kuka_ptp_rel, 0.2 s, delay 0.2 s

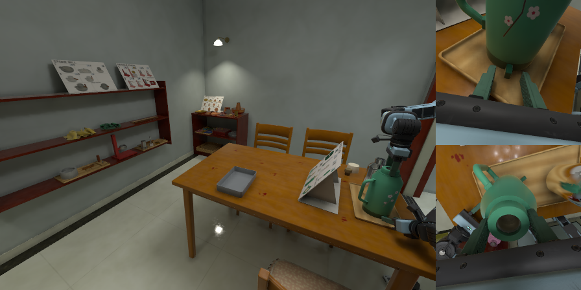R joints 92 -1 -84 69 -100 92 91, 484 58 996, 0 0 -100, -38 -92 0, 64. L joints 38 23 -29 59 -82 72 -97, 479 148 785, 4 -89 -46, -100 -5 0, 42. Torso joints 503. Base. Camera 1183 913 1413, 13 -93 -36, -99 -13 -1

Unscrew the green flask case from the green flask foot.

R: GRIP(43.9)
L: PTP_REL {A1 0.13, A2 -0.53, A3 -0.23, A4 -0.56, A5 -0.16, A6 -0.34, A7 -0.25}
